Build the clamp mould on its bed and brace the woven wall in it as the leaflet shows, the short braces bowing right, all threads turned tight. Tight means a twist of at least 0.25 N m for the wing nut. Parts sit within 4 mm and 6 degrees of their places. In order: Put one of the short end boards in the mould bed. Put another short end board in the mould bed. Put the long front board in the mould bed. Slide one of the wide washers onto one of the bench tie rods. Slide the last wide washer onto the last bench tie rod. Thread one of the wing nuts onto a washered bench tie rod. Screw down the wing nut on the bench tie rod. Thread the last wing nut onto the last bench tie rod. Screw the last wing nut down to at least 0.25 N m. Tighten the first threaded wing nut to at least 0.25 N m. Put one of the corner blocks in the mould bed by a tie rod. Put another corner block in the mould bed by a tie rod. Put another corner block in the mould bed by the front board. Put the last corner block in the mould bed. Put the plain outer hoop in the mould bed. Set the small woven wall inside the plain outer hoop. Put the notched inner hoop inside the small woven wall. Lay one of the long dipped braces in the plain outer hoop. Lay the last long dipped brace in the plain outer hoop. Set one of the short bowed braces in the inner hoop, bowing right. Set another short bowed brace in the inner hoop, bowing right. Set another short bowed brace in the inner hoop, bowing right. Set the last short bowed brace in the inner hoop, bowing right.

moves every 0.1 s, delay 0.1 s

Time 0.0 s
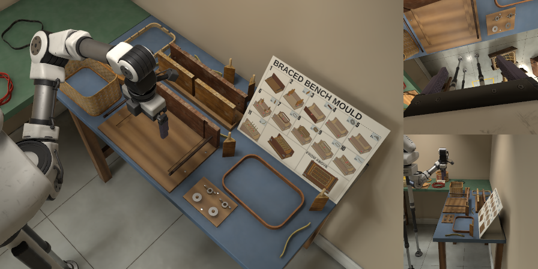C557 R463733406500600500573500431110e395711451

hold
B501502495
B505507481
B510512463
B514517448
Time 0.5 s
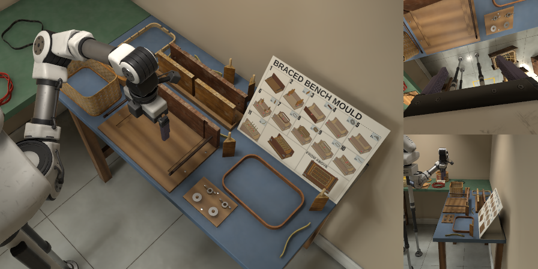C557 R465733403500600501570500429110e397711452

B516520440
B516520440
B514518447
B510513461
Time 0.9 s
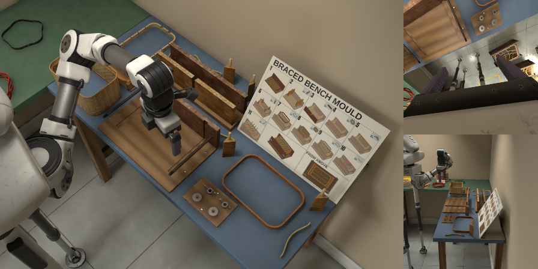C557 R475733393500600500557500418110e415711452

B506507479
hold
hold
hold
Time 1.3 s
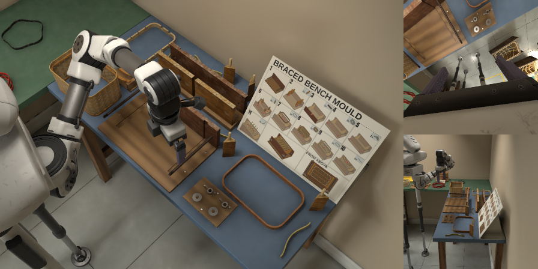C557 R478734389500600501553500415110e424711451

hold
hold
R505498514500496500460
R511496529500490500460
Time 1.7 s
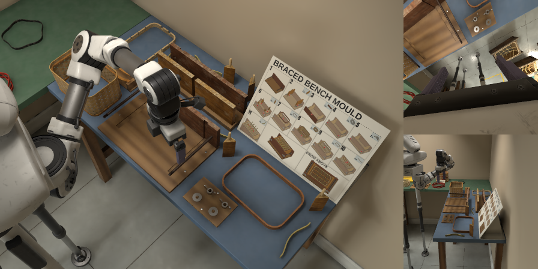C557 R478733389500600501553500415110e423711451

R517500544500484500460
R521506553500478500500
R523510558500473500460
R524512559501470500460e486502505
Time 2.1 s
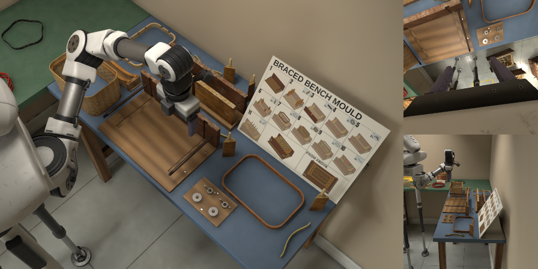C557 R485734409500600500573500432077e419714454

R524512559501468500470e489499502
R523511559501466499500
R523511560501464499500
R524512560501463499500
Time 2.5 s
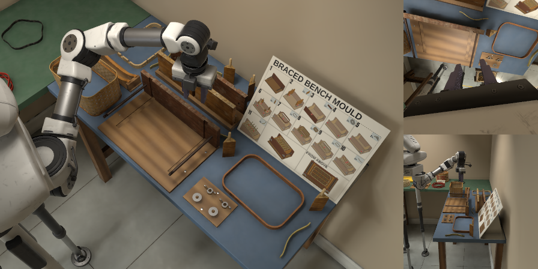C557 R495739434500600500596500473040e415714455

R525512559500463500500
R524514558500463500500
R522525553501465499500
R518537545501467499500
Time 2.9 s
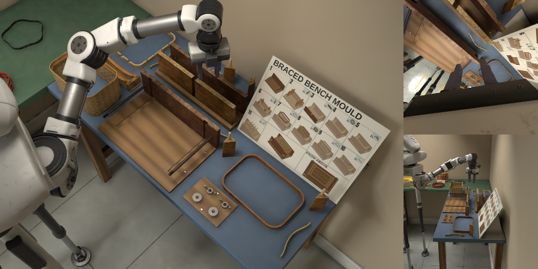C557 R505747461499600500595501532040e420717455

R514550533501469500500
R510557522501472500500
R506557511501478500500
R503550505501484499500
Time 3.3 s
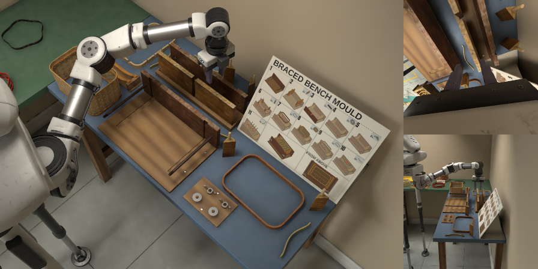C557 R509766471499600500577500564040e422724458

R501538502500490499500
R500527501
R500514500
hold
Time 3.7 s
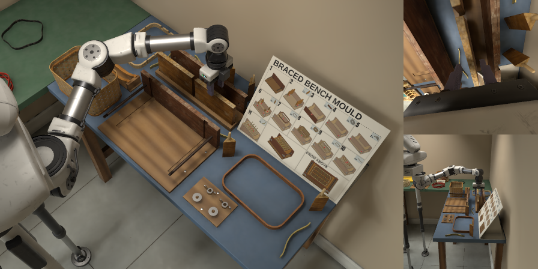C557 R510781472500600500569500573040e421731461

hold
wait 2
R499509500
R499519501
R499525501
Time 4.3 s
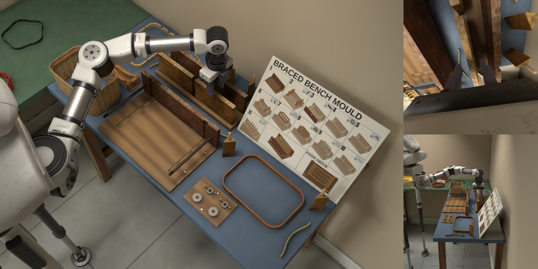C557 R509782472500600500569500573040e420732461

R499523500
R499519500501500500500
R500513500
R501507500
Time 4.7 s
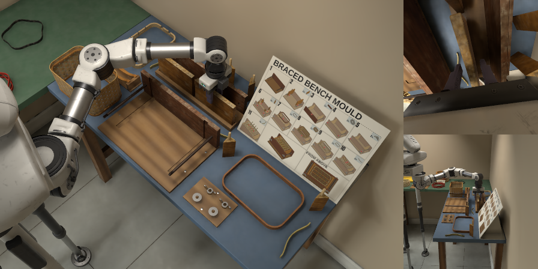C557 R509792472500600501569500572040e420736463

hold
hold
R499500500500500500460
hold
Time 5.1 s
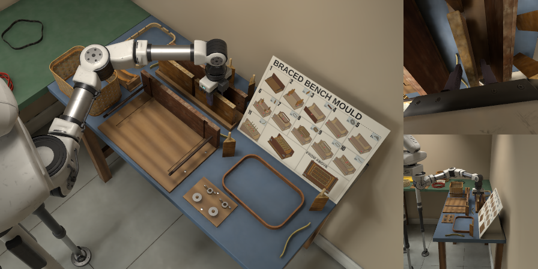C557 R509794472500600501569499572040e420737463

hold
hold
hold
hold
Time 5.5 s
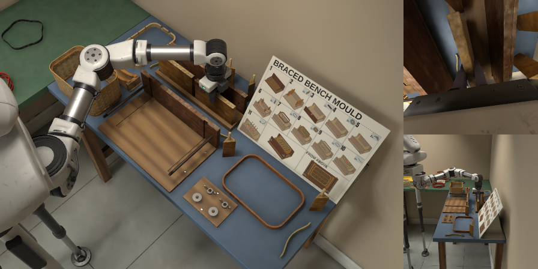C557 R509794472500600501569499572015e419737463

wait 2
R501488500
R501476500
R500462500
R499453500500501500500
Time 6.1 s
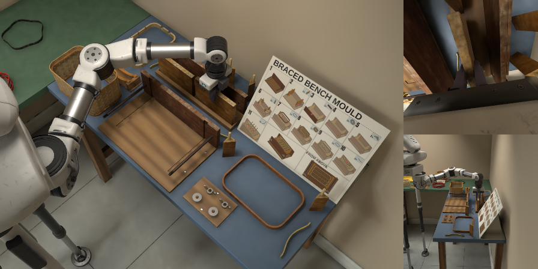C557 R509789473500600501569499572015e420735462

R498444497500505500500
R496440492500512500500
R489448478500523500500
R480462464500533500500
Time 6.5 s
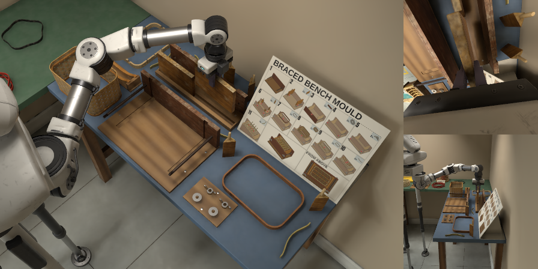C557 R508767471500600501575499567016e421725459

R474479455500539501500
R472491451500543501500
R471498450499544501500
R471500450499544501500
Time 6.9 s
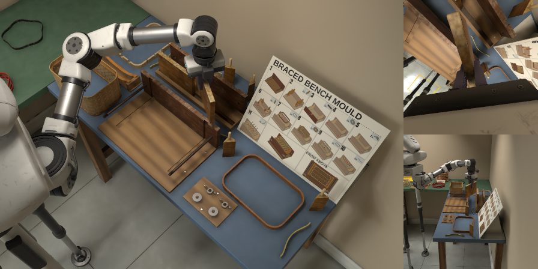C557 R499757454500600502598500519016e412721459

R470501449499544500500
R470502447500542500500
R471508447500538501500e495509504
R475518453500532501500e499512505
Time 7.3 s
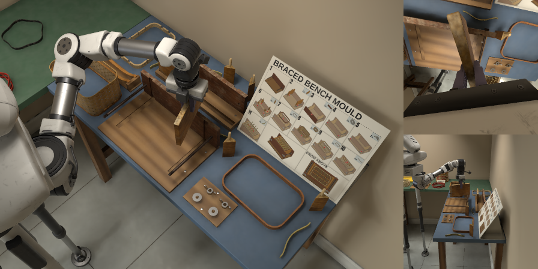C557 R487757432501600501590500457016e406724462

R488537473499520501500e501520507
R501553495
R507558506
R507551507
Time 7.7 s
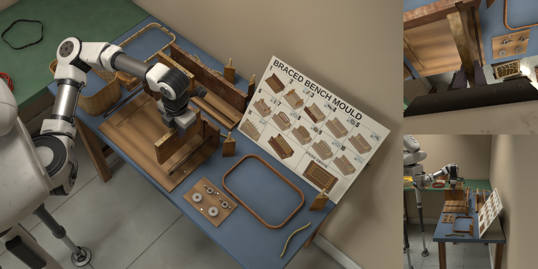C557 R481771420500600501573501432016e406732464

R505539505
R504527504
R502513502
hold
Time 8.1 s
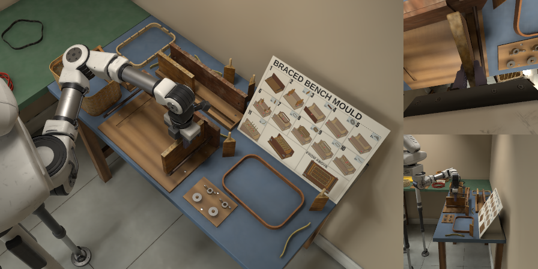C557 R484789423500600501573501432016e406741466

R500499500
hold
R500500500
R501501501
R501502502
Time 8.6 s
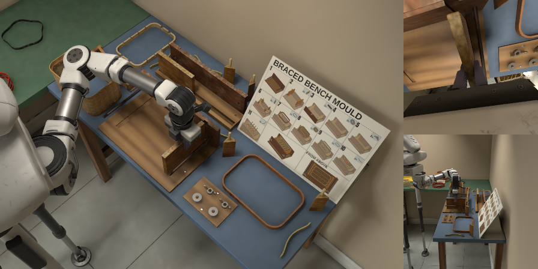C557 R484790423500600501573501432016e406742466

R502503502499501500500
R502503502
R502503503
R502503503
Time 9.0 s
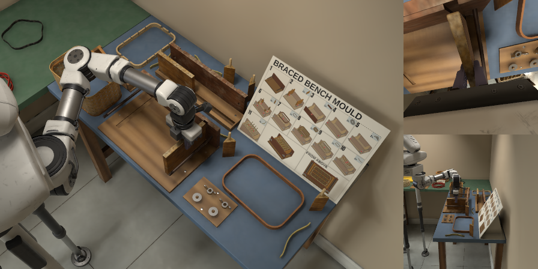C557 R485791424500600500572500431016e406743467

R503501503
R504500503
R503500503
R502501503
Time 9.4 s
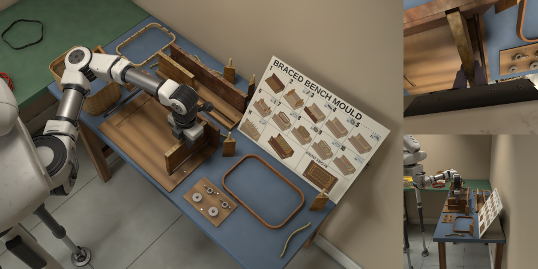C557 R486792425500600500572500431016e407743467

R501503502500500499500
R501504501
R500502500
hold
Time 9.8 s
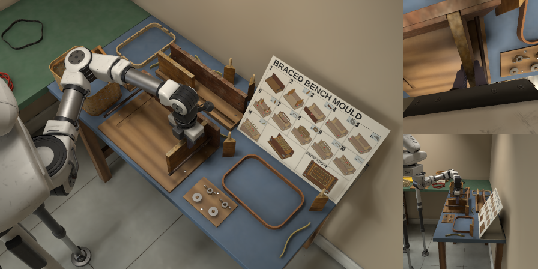C557 R487793426501600500572500431016e407744467

hold
R500501500500500500518
hold
hold
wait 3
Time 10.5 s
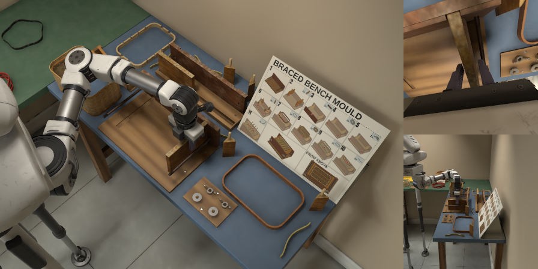C557 R487794426501600500572500431034e407744467

hold
hold
R500489500
R500478501500499500506
R499469508500496500500
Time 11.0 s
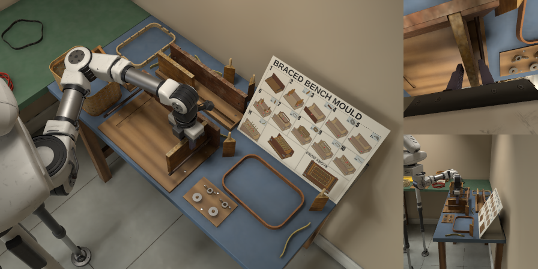C557 R487791426501600500573500431034e407744467

R497467518500492500500
R494475537500483501500
R492486552500474501500
R491493561500467500500
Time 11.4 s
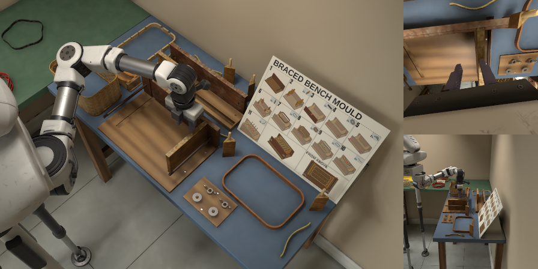C557 R485779437500600500584500446040e403738466

R491495562500463500500
R491496562501460500500
R491497562501458500500
R491497562501458500500
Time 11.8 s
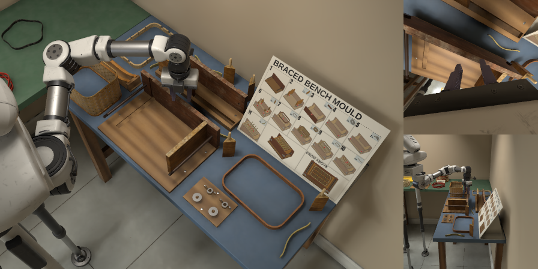C557 R481777463500600500600500498040e393736466

R491496562500459500500
R491497562501462500500
R491498560501466500500
R492502554501473500500
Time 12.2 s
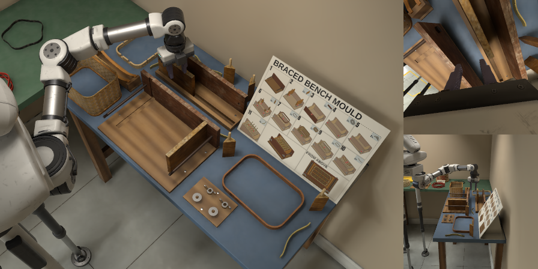C557 R476776489500600500585500553040e391733465

R494506545501480500500
R497513528501489500500
R499517512500496500500
R501512502
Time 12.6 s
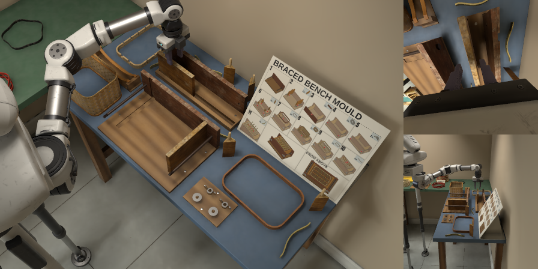C557 R474779505499600500569500573040e394735465

hold
R501501499
hold
hold
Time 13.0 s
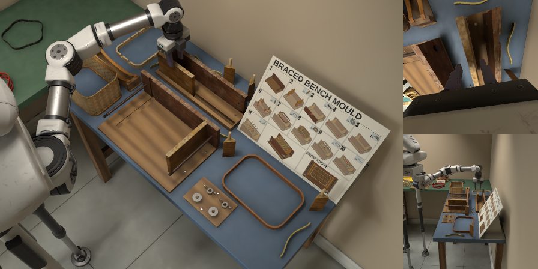C557 R474781505499600500569500573040e394736466

hold
R499509500
R499518501501500500500
R499524501
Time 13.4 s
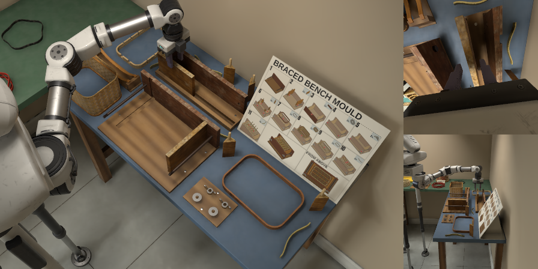C557 R474784505499600500569500573040e394737466

R499523500
R500519500
R500513500
R500506500
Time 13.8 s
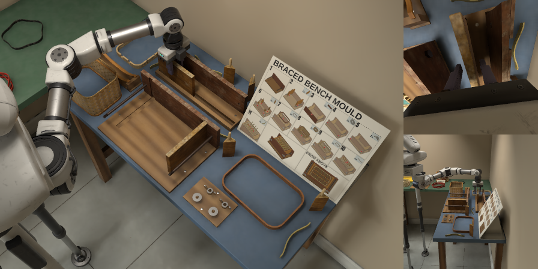C557 R474793506499600501569500573040e393741467

hold
hold
R500500500500500500460
hold
hold
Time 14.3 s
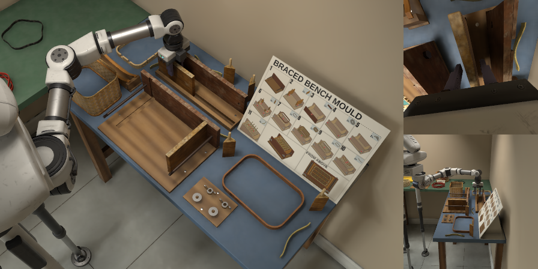C557 R473794505499600501569500573040e392742467

hold
hold
hold
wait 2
R500489500
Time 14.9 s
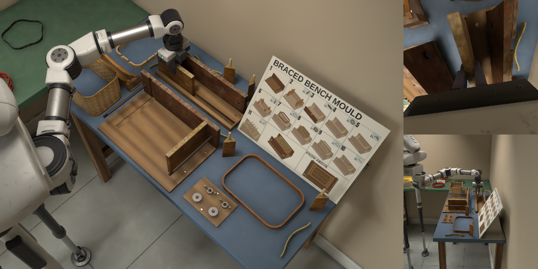C557 R473794505499600501569500573016e393742467

R500477500
R500462500
R500453500500501500500
R499444498500505500500
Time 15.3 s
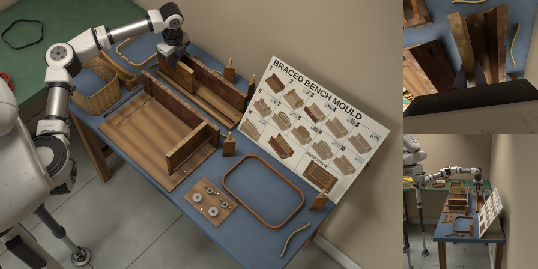C557 R473785506499600501569500573016e393738466

R495441494500512500500
R483448483500523500500
R471461472500533500500
R463478465500540500500
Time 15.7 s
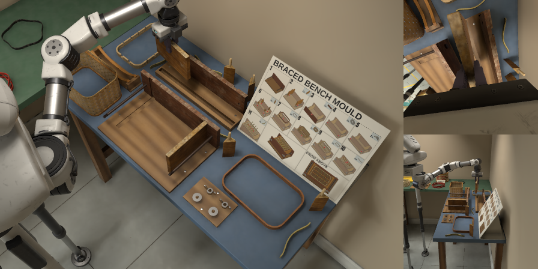C557 R471762502500600501581500559016e393727463

R460491462500543500500
R459498461499544501500e451498488
R459500461499544501500e453499486
R458500460499543501500e452496481
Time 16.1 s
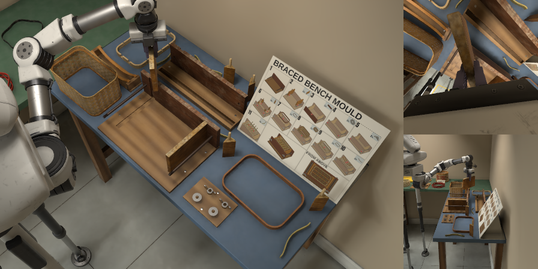C557 R455757487500600502600500503016e373726459

R457502459499542501500e452502480
R458508460499539501500e453503477
R463518464499533500500e457508478
R479537480499519500500e472517489
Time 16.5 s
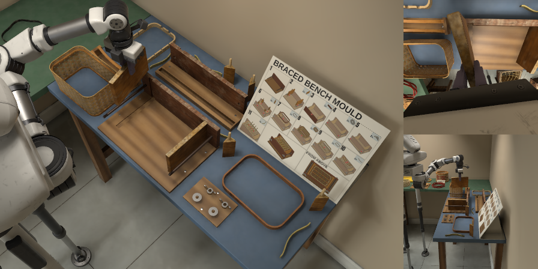C557 R437758470500600501584501445016e354726451

R497553498499507500500e489525502
R507558507
R508551507
R505538505
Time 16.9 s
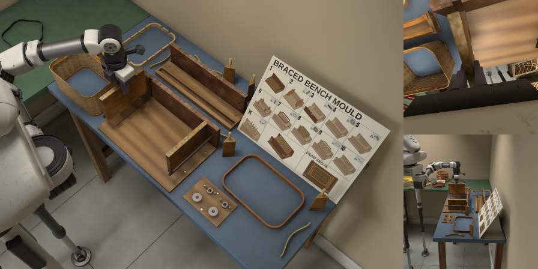C557 R434777466500600500573500432016e347735450

R504526504
R502513502
R501504500
hold
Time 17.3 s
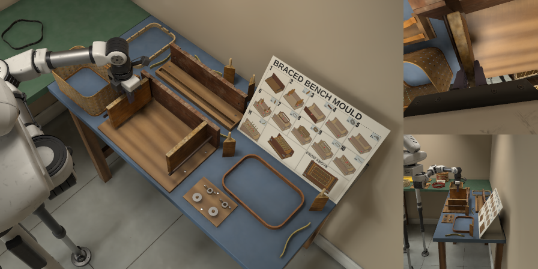C557 R435789468500600500573500432016e347741452

hold
R500500500
R501502501
R502503503
R502503503
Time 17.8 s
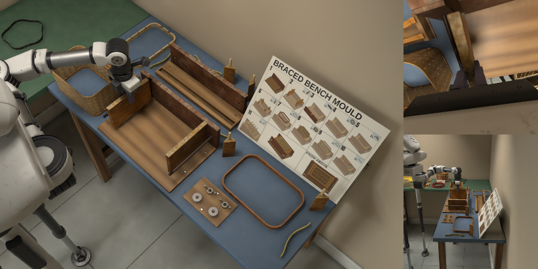C557 R435790468500600500573500432016e347741452

R502503502501501500500
R502503502
R503502503
R503500504
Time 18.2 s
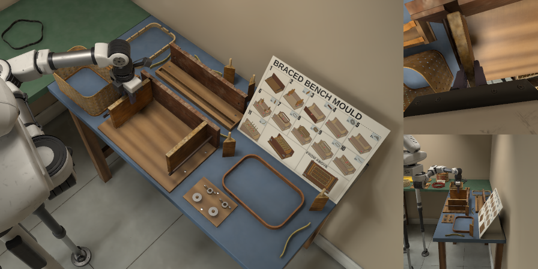C557 R436791469500600501572501431015e348742453

R503500504
R503500503
R502502502
R501503501
